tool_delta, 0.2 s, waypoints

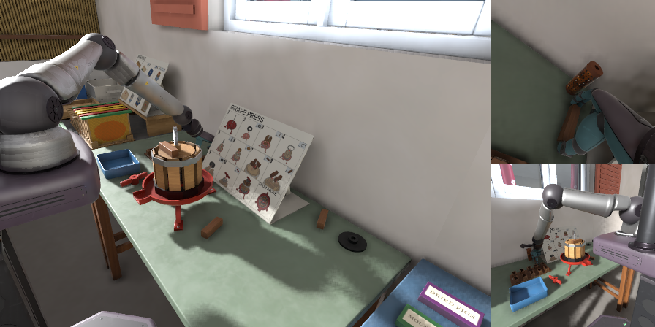R -141 549 1123, 0 100 0, 80 0 59, 78, tips 15 0 124, 24 93 126, 6 93 125, -10 41 66, -22 40 59. Base. Camera 569, 2 46 89, 100 -5 0

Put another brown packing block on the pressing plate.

R500500500500500499483t500511501i500494500m500494500r500500497l501500498 B500500500
